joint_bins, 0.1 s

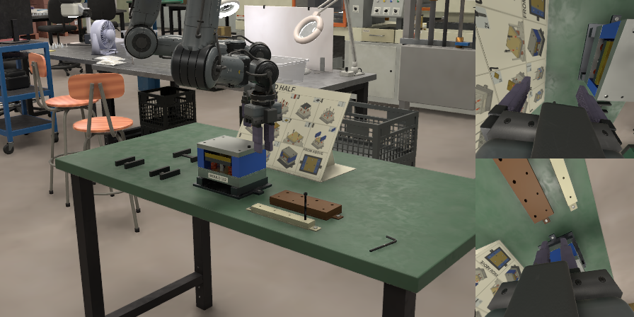R joints -16 10 -52 103 52 -83 79, 212 -57 156, 0 0 -100, -98 -21 0, 24. L joints -21 4 -8 108 -9 -86 -53, 301 200 170, 0 0 -100, -94 -34 0, 94. Torso joints 766. Base. Camera -389 -1604 622, 31 91 -29, 94 -33 -2

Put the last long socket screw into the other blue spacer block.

118 126 149 132 110 131 110 66 128 128 128 128 128 128 128 254 128 128 128 128
